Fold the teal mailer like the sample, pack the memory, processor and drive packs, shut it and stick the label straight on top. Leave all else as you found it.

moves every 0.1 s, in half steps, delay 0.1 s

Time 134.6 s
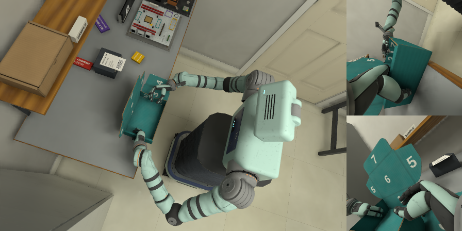C570 R524768352467511406406490532016t515525604i517553605m504552605e633774386 L500778306454586520468505405004t512467603i518452605m503451604e549758218

L499506496504500499500t503484493i498513494m501509495
L499510496t503486494i497511495m500508496
L499514496t503488495i498510496
L498518498t503489496i499511495m500507496
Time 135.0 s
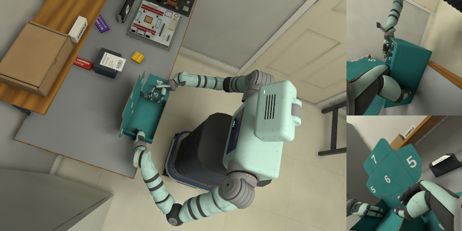C570 R524768352467511406406490532016t515525604i517553605m504553605e633774386 L500778306454586522468507406004t512467603i518451604m503451604e550758217

L498522498t504490497i499511496m501507497
L497524495t503488496i500509497m501504499
L497522495i500508498
L497524495i500508497
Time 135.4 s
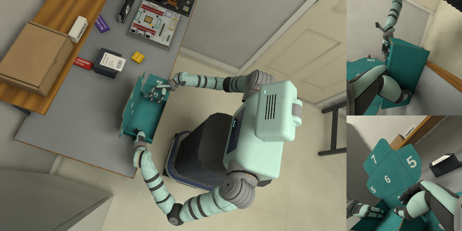C570 R524768352467511406406490532016t515525604i517553605m504553605e633774386 L500780307454586522468508406005t511468603i517452604m504451604e550759217

L497526495500500500500t504488496
L496526497
hold
L495526495
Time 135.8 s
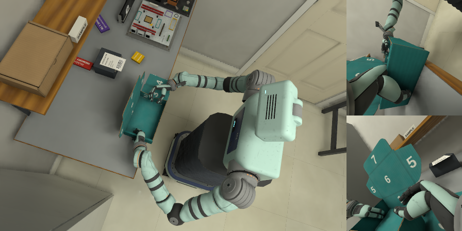C570 R525768352467510406406490532016t515525604i517553605m504553605e633774386 L500781307455587522469508405005t510468603i517452604m504451604e550759218

hold
hold
hold
Lt504489496i500507497
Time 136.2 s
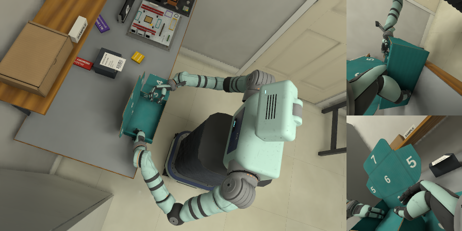C570 R525768352467510406406490532016t515525604i517553605m504553605e633774386 L500781307455587521469508405005t510468603i517452604m504451604e550759218

hold
L496518497t505480491i499513494m500507497
R498500498 L500502500500500500500t507471485i499519491m500510496
R500494500 L503496505t507471484i499519490m500510495
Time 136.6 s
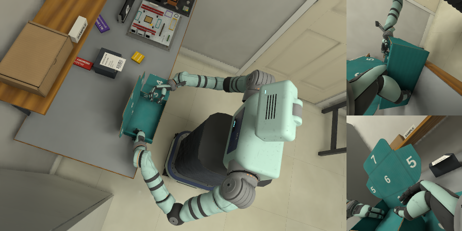C570 R525768352467510406406490532016t515525604i517553605m504553605e633774386 L500781307455587521469507405004t510468603i517452604m504451604e550759218

R503486507500500502500 L504496509t507470483i500520490m501511495
R509478514 L511496515502500502500
R514474519t499501500i500501500m500501500 L516496520e507512516
R514476519500498500500 L516496520
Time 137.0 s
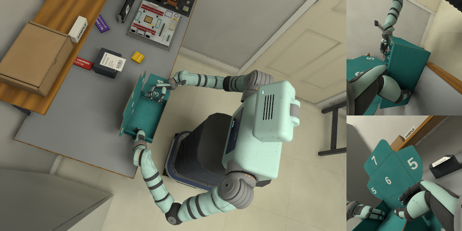C570 R525765353467510406406490532017t513523605i517553605m504553605e634774388 L501780308456587521470507405003t510468603i517453604m504451604e549759218

R510482512 L512498513
L505498505500498500500
hold
hold
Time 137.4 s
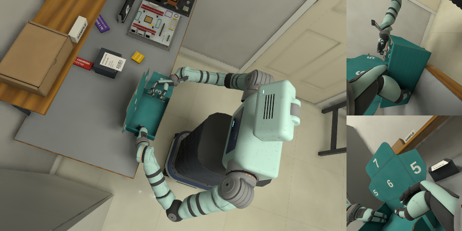C570 R527762356468511406405490531017t513524605i517554605m504554605e635772391 L503780311455587521470507405003t510468603i517452604m505451605e550760221

R505492503 L504498499
R507486506
R505490503 L504498501
L504498501502500500500
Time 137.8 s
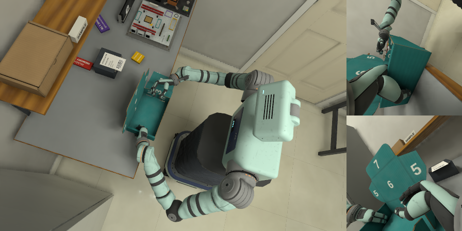C570 R527761357468511406405490531017t513524605i517554605m504554605e635772392 L503780311455587521470507405003t510468603i517453604m505451605e550760221

hold
hold
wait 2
L503498496
R504496499
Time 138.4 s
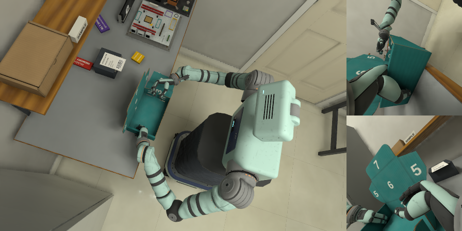C570 R527761357468510406405490531017t513524605i517554605m504554605e636772392 L504780312455587521471508405003t510468603i517453604m505451605e551761221

hold
hold
hold
R503484496509510494500t500495500i500506500m500506500 L502496498t503484494i500510496m499506498
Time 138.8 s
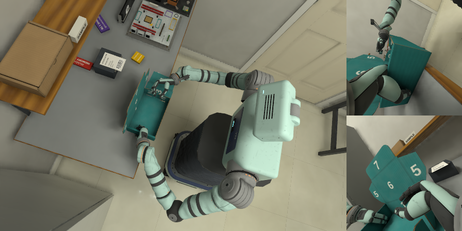C570 R528760357468510406405490531017t513524605i517554605m504554605e636772392 L504780311455587521471508405003t510468603i517453604m505451605e551761220

R504466493520520490500t500489500i500511500m500511500e507484528 L502494498t499500500i500501500m500501500
R504458491522524490500t500484500i500516500m500516500e499504494 L502492498t500501500i500499500m500499500
R502460490523526488500t500482500i500517500m500518500 L502490498t500501500i499498500m501498500
R500464492521526486500t500481500i500518500m500518500 L500488498t500501499i500498499m500498499
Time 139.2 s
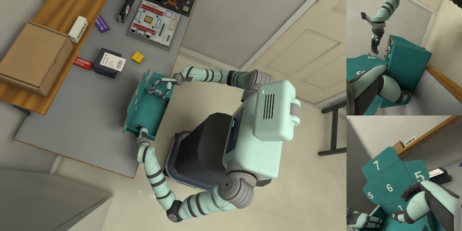C570 R528754356456526414410491543041t513513605i517567605m504567606e637770394 L504779311455587521470508405007t510470603i518451605m505450605e551760220

R499466494521526486500t500481499i500515500m500518500 L500480500t500502500i500497500m500497500
R500476492522524484500t500485498i500514498m500514499 L502462500t501510500i500490500m500492500
R500488490522522482500 L502442498t502516501i500485501m499486500
R498502489522520480500i500504499 L502434498t502519501i500482501m499483500
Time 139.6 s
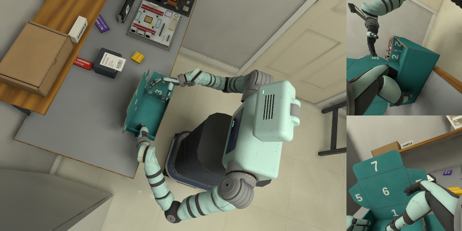C570 R527749354445548432420493560081t513491604i517588604m504588605e628775383 L504771311455587521470508405025t511479604i518441605m505441605e547757220

R496514489525518479500 L501434496t502513501i500488501
R497526487525514477500 L490440478505500495500i500494500e482474486
R497534485526510475500 L481450455513498488500e498480469
R495538483526506475500 L471468431520498482500e514488450
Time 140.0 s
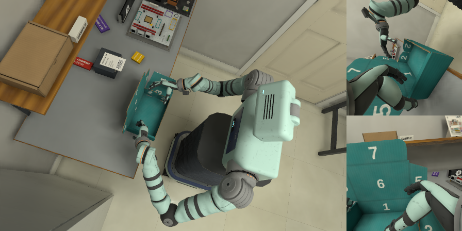C570 R526755353447566447426494567081t513489603i517589604m504589605e622776379 L502760308458587524471512405049t512491604i518430605m504429605e543752218

R495540485526500475500 L464484417524496474500e527496448
R495540487526494475500 L467492430526496473500
R494540489526490475500 L477496454526496475500
R494538489523486476500 L483500474526496475500
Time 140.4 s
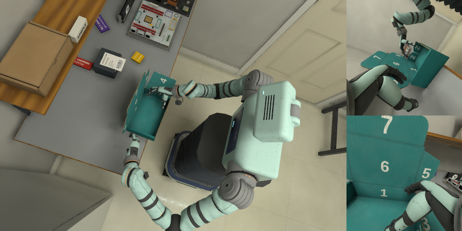C570 R525765350462584462424495565081t513489603i517589604m504589605e615776375 L496757292474588539478534409050t513492605i518430605m504429605e547750208

R494536489522484480500 L485500485526494475500
R494534489524482482500 L477502493526494473500
R495528487524480482500 L463504501526496473500
R493522482524478484500 L445506511526496475500
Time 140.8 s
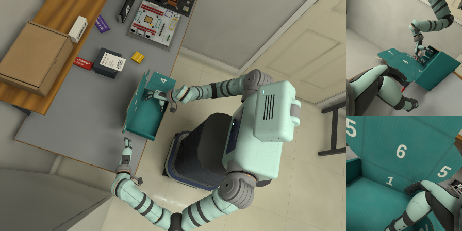C570 R523774347480595475416496554081t513489603i517589604m504589605e609774374 L491757290490582556491556418050t513492605i518430605m504429605e550753208

R490518480523476486500 L435508519523496476500
R488512477523476486500 L458504516513496486500
R490506478521478488500e461482500 L489498506503498496500
R497498485513488495500
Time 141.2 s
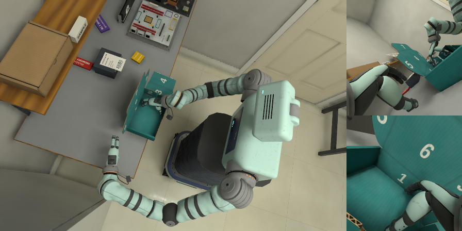C570 R521778343494599491407498537081t513489603i517589604m504589605e602771374 L480759293500574567501567426050t513492605i518430605m504429605e544753218

R501496496504496499500
hold
hold
hold
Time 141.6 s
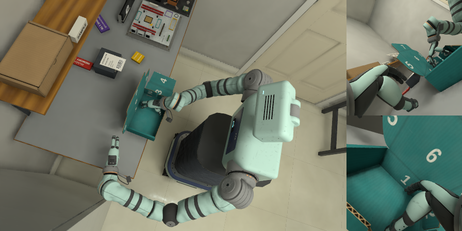C570 R521778342496600494406498533081t513489603i517589604m504589605e599770374 L480759293499574567501567426050t513492605i518430605m504429605e544753218

hold
L504496503
hold
R504496503
L502496502
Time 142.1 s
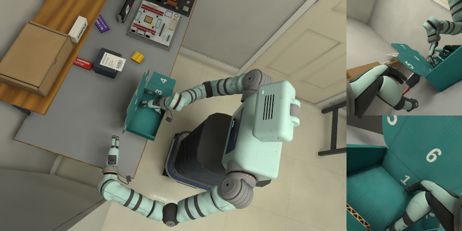C570 R521778342496600494406498534081t513489603i517589604m504589605e599770374 L480759293499574567501567426050t513492605i518430605m504429605e544753218

hold
R502498500
hold
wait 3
R502510500 L509494516
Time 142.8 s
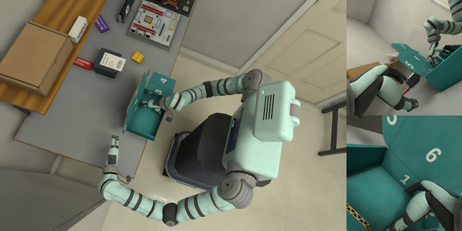C570 R521778342496600494406498534081t513489603i517589604m504589605e599770374 L480759293499574567501567426050t513492605i518430605m504429605e544753218

R502524500500502500500 L514490533
R502526500 L513488537
R502522500 L516490530
R504518501m500501501 L533494509
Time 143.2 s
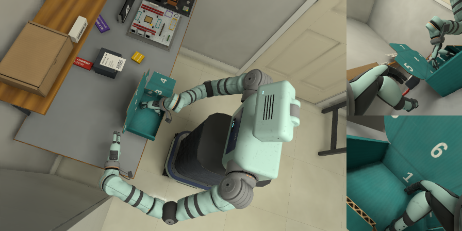C570 R520782342495600495406497535081t513489603i517589604m504589604e600770375 L482757298499574567501567426050t513492605i518430605m504429605e544754220

R502516500 L549498492500498500500
Rm500500502 L553498492500496500500
L549498500500496500500
Rm500500502 L547498510500496500500i501499500
